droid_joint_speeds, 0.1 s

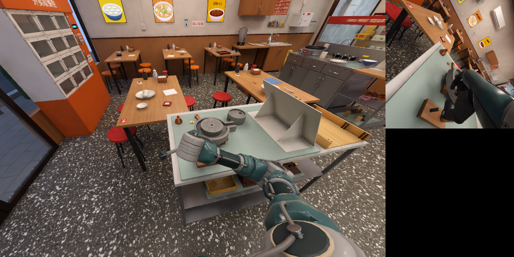R joints 36 44 -40 131 9 -110 49, 489 -218 933, 10 -34 -93, 96 -22 18, 15, tips 17 25 106, 17 67 107, 6 44 73, -10 40 65, -21 39 59. Torso joints 665. Base. Head -25 40. Camera 129 -40 1395, 69 -32 -65, -43 -90 0

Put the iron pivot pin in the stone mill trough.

[0.02, 0.05, -0.24, -0.21, 0.10, -0.03, -0.35, 0.82, 0.000, 0.000, 0.000, 0.000, 0.000, 0.000, 0.000, 0.000, 0.000, 0.000, 0.000, 0.000, 0.000, 0.000, 0.000, -0.002, 0.000, 0.000, 0.00, 0.00, 0.00]
